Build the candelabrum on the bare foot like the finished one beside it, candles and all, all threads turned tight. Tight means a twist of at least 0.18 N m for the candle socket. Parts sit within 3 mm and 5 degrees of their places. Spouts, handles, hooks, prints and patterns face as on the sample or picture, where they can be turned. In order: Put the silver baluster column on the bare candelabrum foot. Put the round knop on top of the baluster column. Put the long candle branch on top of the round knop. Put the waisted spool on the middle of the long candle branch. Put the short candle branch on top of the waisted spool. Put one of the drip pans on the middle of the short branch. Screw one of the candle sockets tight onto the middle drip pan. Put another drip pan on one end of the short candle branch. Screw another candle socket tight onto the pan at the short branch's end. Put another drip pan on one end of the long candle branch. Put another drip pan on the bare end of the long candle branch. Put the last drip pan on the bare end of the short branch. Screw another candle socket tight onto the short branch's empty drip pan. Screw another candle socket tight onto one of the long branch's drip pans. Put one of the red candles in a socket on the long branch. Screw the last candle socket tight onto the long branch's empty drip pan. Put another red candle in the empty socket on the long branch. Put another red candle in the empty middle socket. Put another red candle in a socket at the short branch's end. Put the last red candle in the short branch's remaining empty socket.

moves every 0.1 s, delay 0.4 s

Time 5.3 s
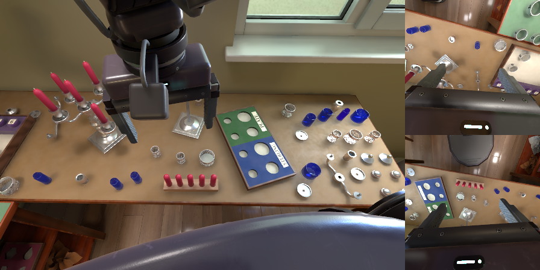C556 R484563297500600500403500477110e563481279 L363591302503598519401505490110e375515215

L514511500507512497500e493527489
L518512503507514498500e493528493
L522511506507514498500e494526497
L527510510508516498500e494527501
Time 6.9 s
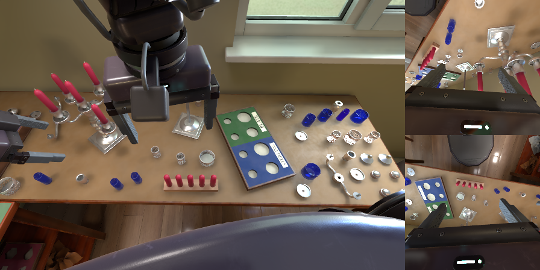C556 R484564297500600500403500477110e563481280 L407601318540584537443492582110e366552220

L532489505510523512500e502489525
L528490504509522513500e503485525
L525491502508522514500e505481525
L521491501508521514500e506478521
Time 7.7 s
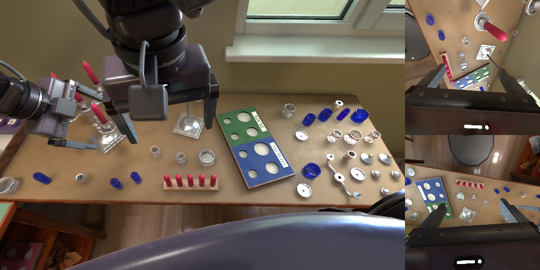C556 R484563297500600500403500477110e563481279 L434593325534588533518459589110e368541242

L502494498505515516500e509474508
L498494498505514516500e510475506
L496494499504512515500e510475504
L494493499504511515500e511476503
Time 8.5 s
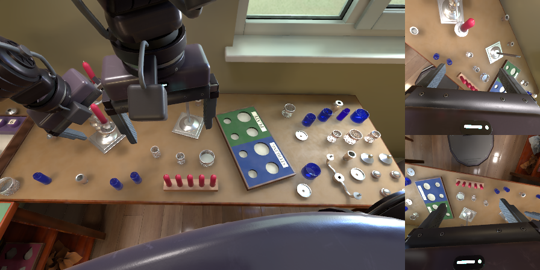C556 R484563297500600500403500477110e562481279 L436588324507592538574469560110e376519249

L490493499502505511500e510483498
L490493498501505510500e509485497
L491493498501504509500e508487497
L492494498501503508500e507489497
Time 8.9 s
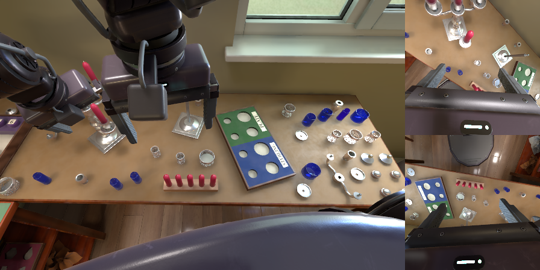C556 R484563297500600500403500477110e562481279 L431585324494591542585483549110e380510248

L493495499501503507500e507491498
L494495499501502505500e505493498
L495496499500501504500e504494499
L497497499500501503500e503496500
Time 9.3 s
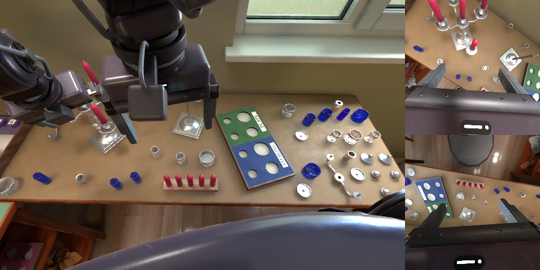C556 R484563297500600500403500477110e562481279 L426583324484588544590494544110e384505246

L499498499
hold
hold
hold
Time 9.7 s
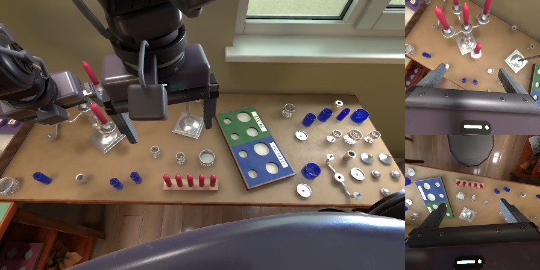C556 R484563297500600500403500477110e562481279 L424581324480587545591500541110e385502245

hold
L502499498
L503498498
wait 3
L501492500500503501492
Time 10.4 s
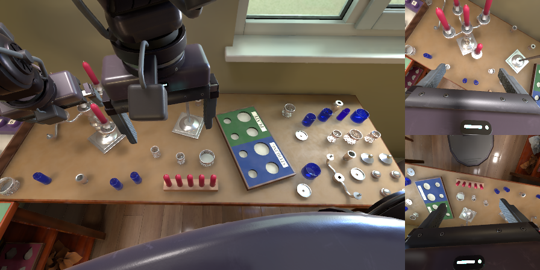C556 R484563297500600500403500477110e562481279 L424581324480587545591500541110e385502244

L501483502500507501500
L501474503500510500500
L501469504501511500500
L501473503501510500500
L501480503500508500492e500498492
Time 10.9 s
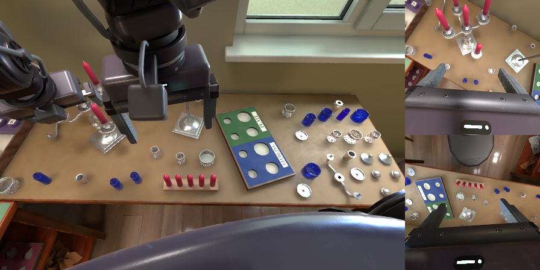C556 R484563297500600500403500477110e562481279 L424579324481587546592500538110e385502242

L501489502
L502497500500501500492
hold
L501499499500500500492
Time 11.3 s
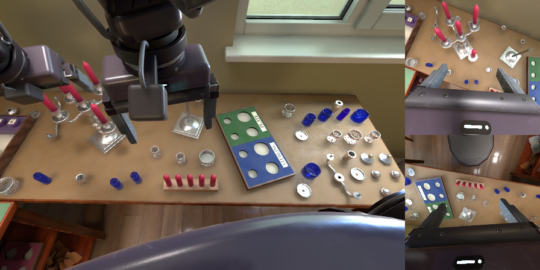C556 R484563297500600500403500477110e562481280 L424567326488586549597500523096e383502237

hold
L501499499500500501492
hold
L502499499500500500492
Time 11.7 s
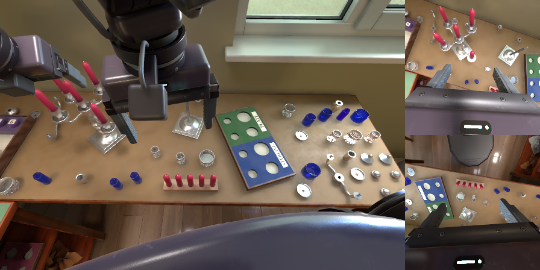C556 R484563297500600500403500477110e562481279 L424566326490587549598500521081e383502236

hold
L501499499501500500495 B502500497
B511498487
B523496472
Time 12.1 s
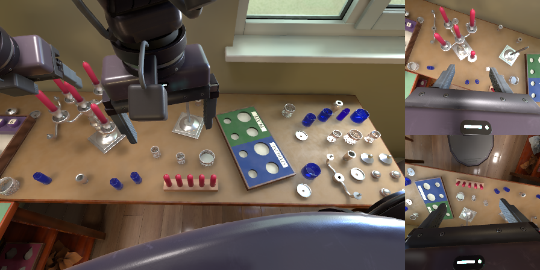C556 R484563297500600500403500477110e562481280 L424566326489587549598501521065e383502237

B533493459
B540492451
B542491448
B538492452
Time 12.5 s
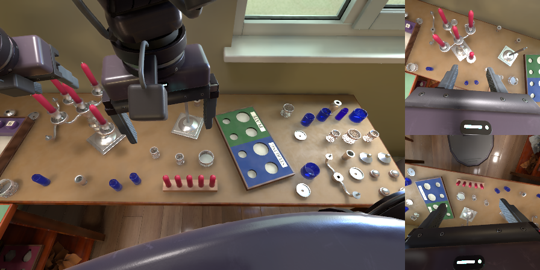C556 R484563297500600501403500477110e563481283 L424565327489586550598500521059e383502242

B530494461
B520496475
B508498490
L501498495500500500500
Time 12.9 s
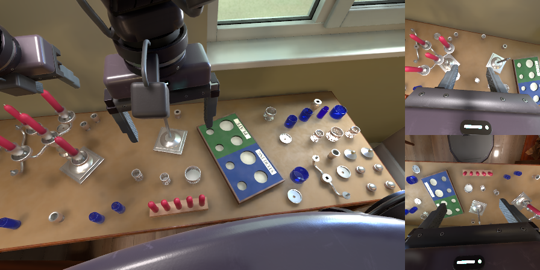C556 R484564297500600499403500477110e564481279 L424566327489587549598500521059e384502240

L500499497
hold
hold
hold
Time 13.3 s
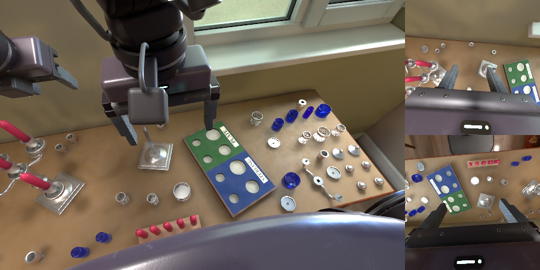C556 R484563295500600500403500477110e563480278 L424565325489586549598501521059e383502234

hold
hold
hold
hold
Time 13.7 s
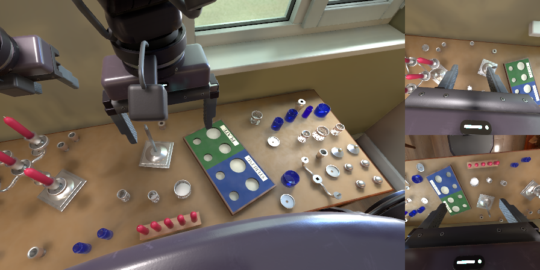C556 R484563297500600500403500477110e562481280 L424566326489587549598500521059e383502237

R512506508499506500492
R525512518497514500500
R537518527495520500500
R544523532495524500500e529521524
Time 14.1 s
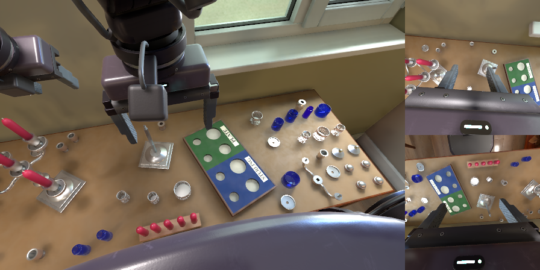C556 R484563297500600500403500477110e562481280 L424565326489586549598500521059e383502237

R546525533495526500500e533530530
R546527533495527500492e534531524
R546527533495528501500
R545527533496528501492
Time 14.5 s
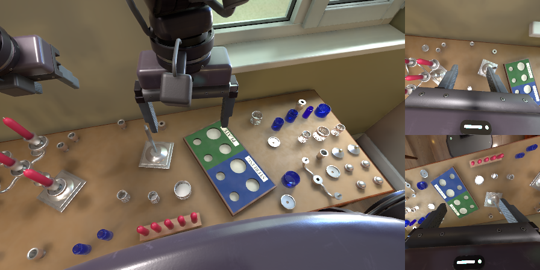C556 R496570306499600494400499500107e573487286 L424566326489587549598500521059e383502237

R545528534496527502500
R544528535496527503492
R543528535496527503500
R544529535497527503492e525533502
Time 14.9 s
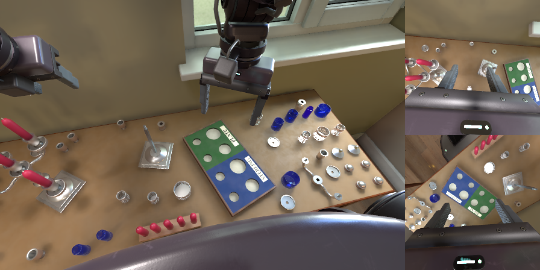C556 R515582320494599487409500541087e588500293 L424566326489587549598500521059e383502236

R543529535498527504500e523534500
R543529536498527504492e520535500
R543528537498527504500e516534501
R543528537499527505492e514532499
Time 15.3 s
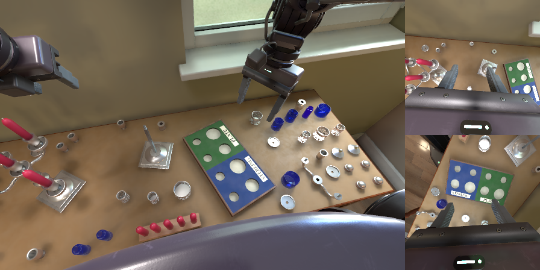C556 R534594336483597484433500574071e601514293 L424565326489586549598500521059e383502236

R542528537500527505500e511531499
R542529537500528505496e507528501
R542529537500528505500e504526503
R542528538501527505500e501522505
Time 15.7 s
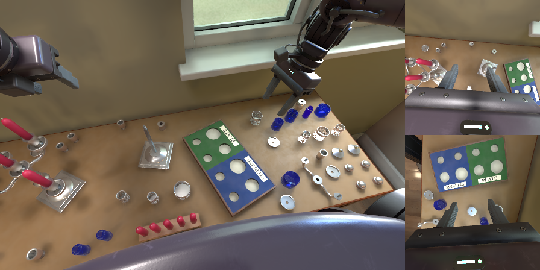C556 R553608351471595490468501595055e609529292 L424565326489586549598500521059e382502236

R543529538502527505500e499516506
R542529539503528506500
R542528539504527505500
R541527537504526504500
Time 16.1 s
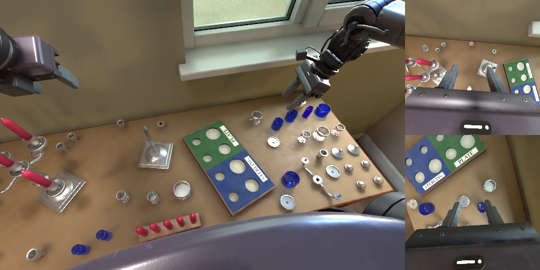C556 R573621367462592502509501600050e611540293 L424565326489586549598501521059e382502236

R534522532504522504500
R525516524503517503500
R512507513502509501500
R501500505502503500500
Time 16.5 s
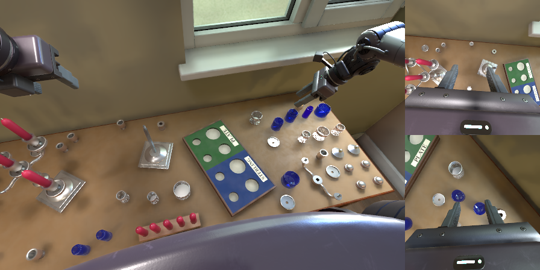C556 R592635383460589521548501588050e609547297 L424565326489586549598501521059e382502236

hold
hold
hold
hold
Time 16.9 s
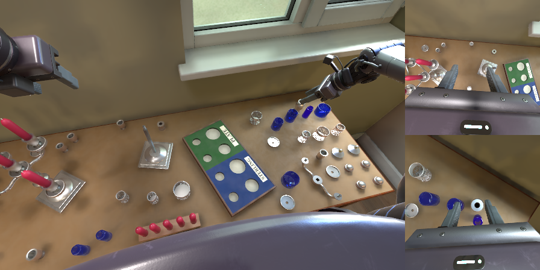C556 R602642392462587532565501576050e607551299 L424565326489587549598501521059e382502236

R498498499
hold
hold
hold
R501507502
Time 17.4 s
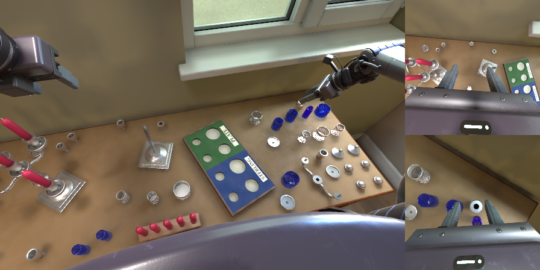C556 R602641392462587533565500576050e607551299 L424565326489587549598501521059e382502236

R503516504
R502522503
R501523500
R500520498
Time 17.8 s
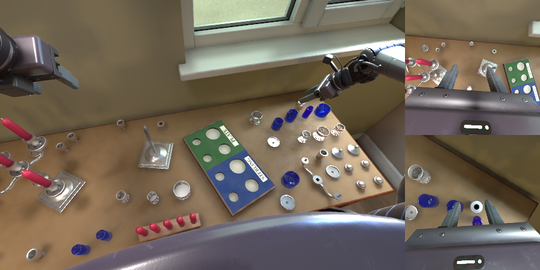C556 R602642393462587533565500576050e606552300 L424565326489586549598501521059e382502236

R499514498
R499506499
R499500499
hold
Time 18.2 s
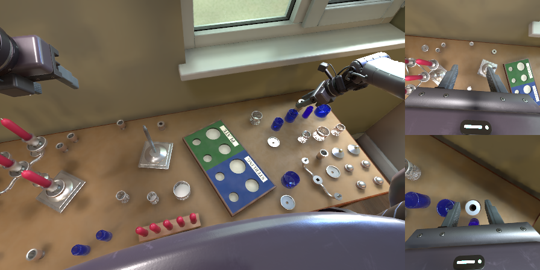C556 R603653393462587532565500576050e602558303 L424565326489587549598501521059e382502236

R500498498500500500492
hold
hold
hold
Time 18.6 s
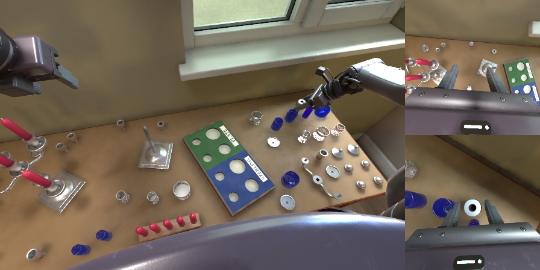C556 R602654394462587533565500576050e602559304 L424565326489586549598501521059e382502236

hold
R499499499500500500492
hold
R499499498500500500492
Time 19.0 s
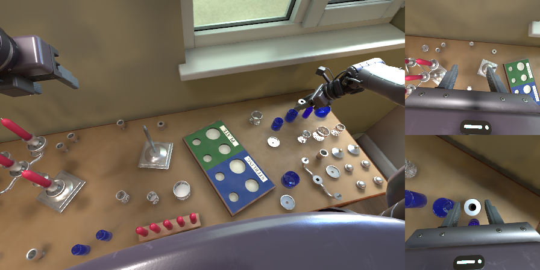C556 R603654394462587532565500576042e602559304 L424565326489587549598501521059e382502236

hold
hold
hold
hold
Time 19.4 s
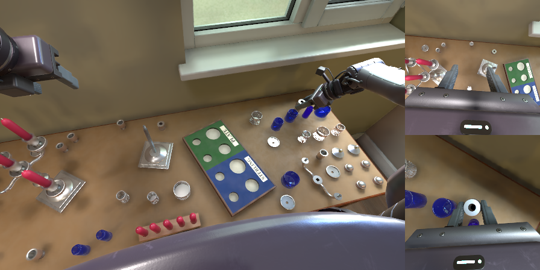C556 R603654394462587532565500576033e601559304 L424565326489587549598501521059e382502236

hold
hold
R500498498
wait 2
R499498498
hold
R499496498
R499486498
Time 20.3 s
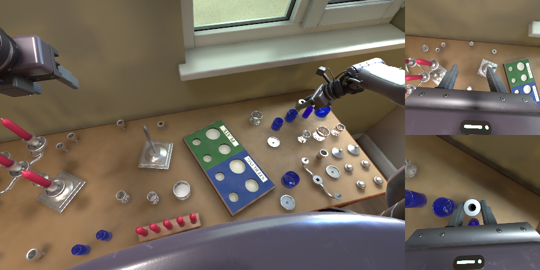C556 R603654393462587532565500576033e602559304 L424565326489587549598501521059e382502236

R498474498
R491460494
R483452489
R476448484
R471448481
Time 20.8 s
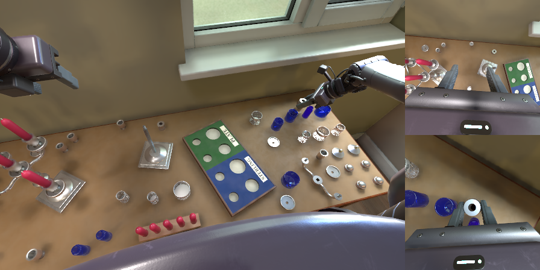C556 R602649393462587533565500576033e604555302 L424565326489587549598501521059e382502236

R467451479
R463455478
R460458476
R458462474
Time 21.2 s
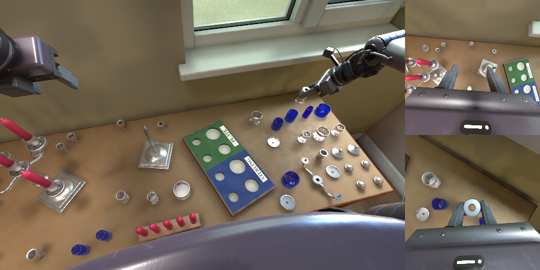C556 R593628388462587533565500576033e613546291 L424565326489587549598501521059e382502236

R455467472
R452471470
R450476470
R450481469500499501500
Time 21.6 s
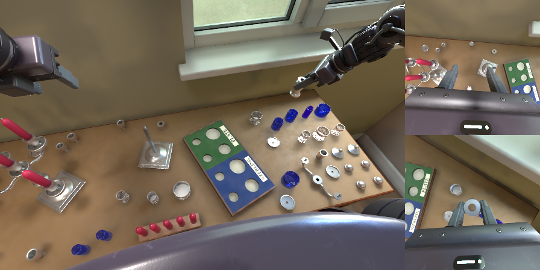C556 R576610378462587533565500576033e618545282 L424565326489587549598501521059e382502236

R449486468
R448491468e496492507
R449496469
R454499471
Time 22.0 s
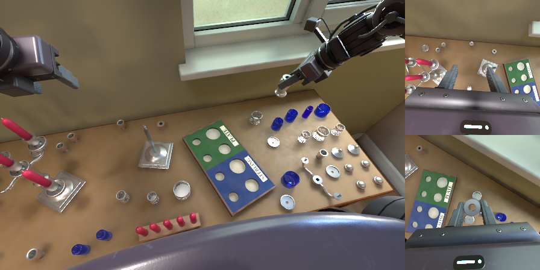C556 R555599365462587533565500576033e619545279 L424565326489587549598501521059e382502236

R464503476
R475505484
R488504492
R497500497
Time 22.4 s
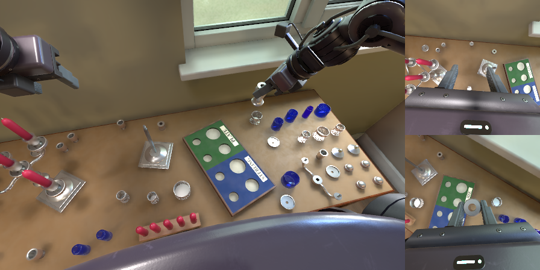C556 R534598352462587533565500576033e617542283 L424565326489587549598501521059e383502236

hold
hold
hold
hold
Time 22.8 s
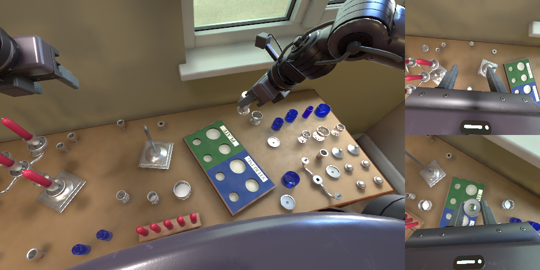C556 R527599348461586532565500576033e616541286 L424565326489587549598501521059e383502236

hold
R500500500
hold
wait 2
B500503500
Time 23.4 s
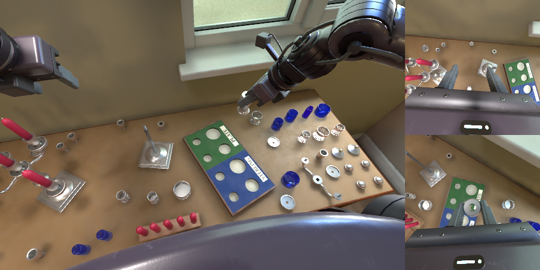C556 R527599348461586532565500576033e616541286 L424565326489587549598501521059e383502236

B500510500
B500521499
B500533498
B500543498
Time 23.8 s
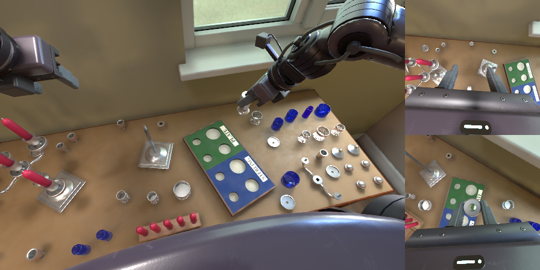C556 R527600349461586532565500576033e615541286 L424565326489587549598501521059e382502236

B500550499
B500556498
B500560497
R502499499500500500500 B500561497
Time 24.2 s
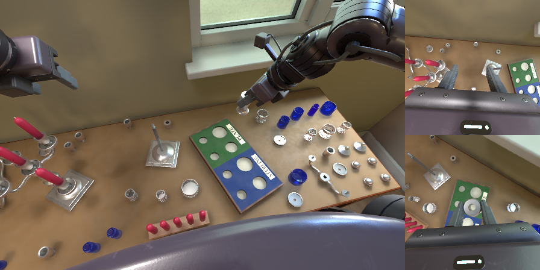C556 R526600348461586532564501576033e614541286 L423565326489587549598501521059e381503235

B500560498
B500558498
B500554498
B500548498
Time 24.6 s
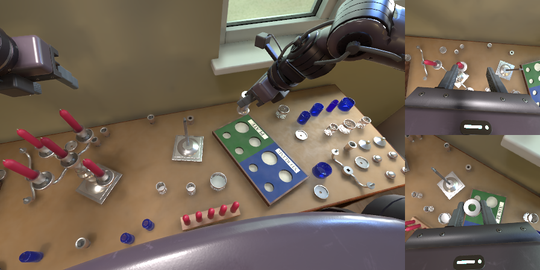C556 R527600349461586532564500576033e616541286 L424565326489587549598500521059e383502236

B500539499
B500530499
B500519499
B500508499
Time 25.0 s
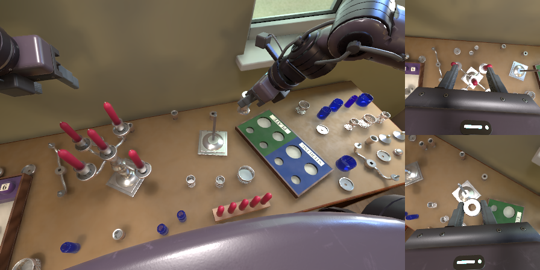C556 R527599349462587532564500576033e617541286 L424566326489587549598500521059e384502237

hold
hold
hold
hold
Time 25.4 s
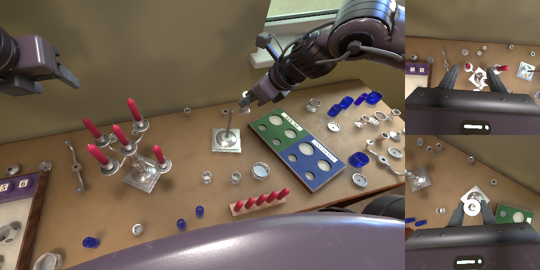C556 R528599349462587532564500576033e617541286 L425566326489587549598500521059e384502237

hold
L487507498e489514502
L476515498500500499500e481526498
L465524498e478531490
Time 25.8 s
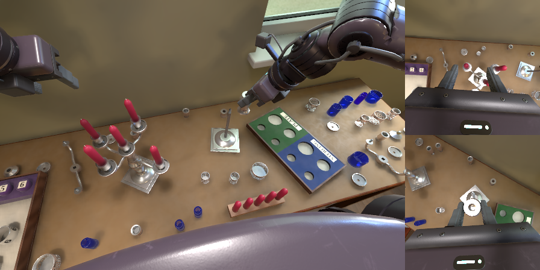C556 R527600349461586532564500576033e615541286 L424565326489587549598501521059e382502236

L457530497
L453534497e477543484
L452536497e480546483
L452537497e485544482
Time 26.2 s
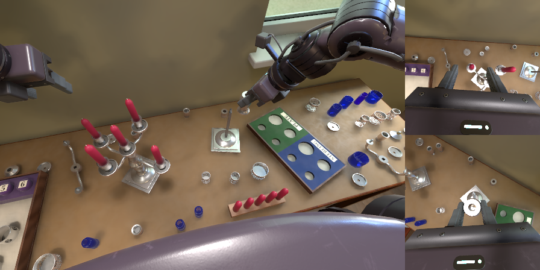C556 R527600349461586532564500577033e616541286 L415572326490587549598500521059e376511234

L453537497e490540483
L454537497e494535484
L454537497e497528485
L454537498e498522486
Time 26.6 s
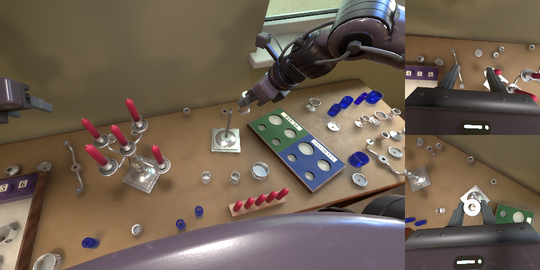C556 R527599349462587532564500577033e616541286 L394588326490587549598499521059e368531226

L454537498501499500500
L454538497
L455537498
L456537498
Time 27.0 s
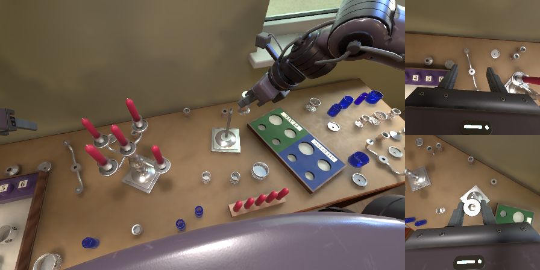C556 R527599349462587532564500576033e616541286 L373605325490587549598499521059e366544219

L456538499
L456538499
Re499498502 L457537499e499503521
L458537499e500506527
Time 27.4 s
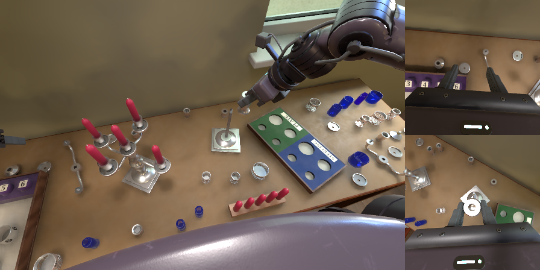C556 R527599349462587532564500576033e616541286 L352622324490587549598499522059e366548217

L461536499e500510530
L468528501e501508529
L478522500e502508524
L489510501
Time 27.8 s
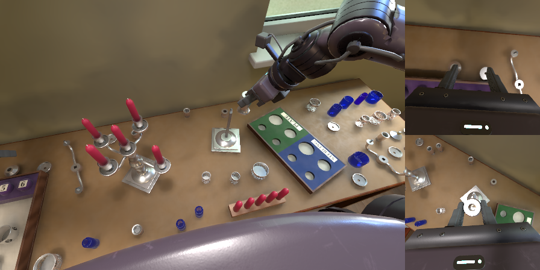C556 R527599349462587532564500576033e616541286 L332640324490587548598499522059e365549225

hold
L502497501
hold
hold
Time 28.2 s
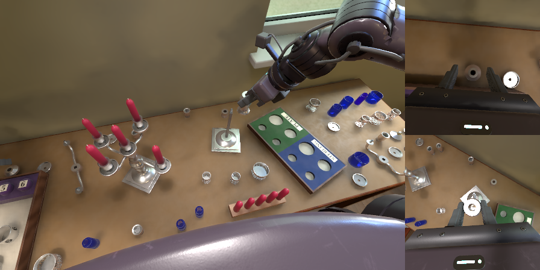C556 R527599348462587532564500576033e616541286 L321650323490587549598499522059e366552234

hold
hold
L502498500
hold
L501498500
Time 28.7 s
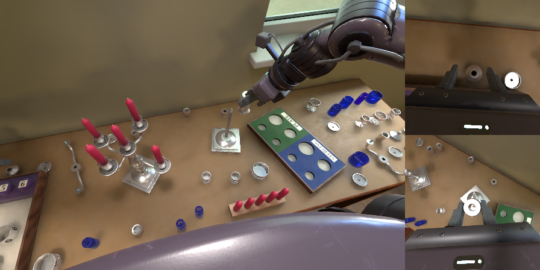C556 R527599349462587532564500576033e616541286 L321650324490587549598499522059e366552234

hold
hold
R493503507 L504507499500500501500
R486507515 L506516499
R484510518 L505522499
